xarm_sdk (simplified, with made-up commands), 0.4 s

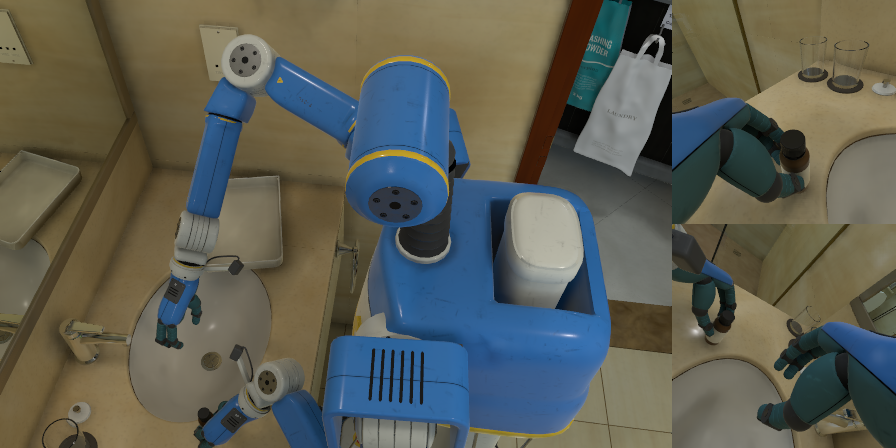R 486 -23 167, 0 0 -100, 43 90 0, 44, tips 15 17 125, 24 76 126, 6 76 126. L 420 118 55, 47 -26 -84, -42 -91 5, 22, tips 12 -26 125, 23 -63 126, 4 -61 126. Base. Camera 106 561 1274, 8 -63 -78, -99 -12 0
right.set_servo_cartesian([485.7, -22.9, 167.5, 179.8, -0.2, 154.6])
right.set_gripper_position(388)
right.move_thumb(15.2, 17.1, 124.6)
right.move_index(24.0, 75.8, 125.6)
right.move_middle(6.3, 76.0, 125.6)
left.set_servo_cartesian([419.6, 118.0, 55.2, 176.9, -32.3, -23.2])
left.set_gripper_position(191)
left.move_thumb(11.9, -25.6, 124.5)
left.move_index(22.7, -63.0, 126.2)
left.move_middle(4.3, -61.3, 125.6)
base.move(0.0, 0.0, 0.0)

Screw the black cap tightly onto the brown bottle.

right.set_servo_cartesian([485.6, -22.7, 167.5, 179.8, -0.2, 154.6])
right.set_gripper_position(390)
right.move_thumb(15.3, 16.5, 124.5)
right.move_index(24.0, 75.9, 125.5)
right.move_middle(6.3, 76.1, 125.6)
left.set_servo_cartesian([419.4, 118.2, 46.9, 176.3, -32.3, -22.9])
left.set_gripper_position(54)
left.move_thumb(17.4, -52.6, 115.6)
left.move_index(20.3, -44.9, 119.3)
left.move_middle(4.4, -53.2, 122.5)
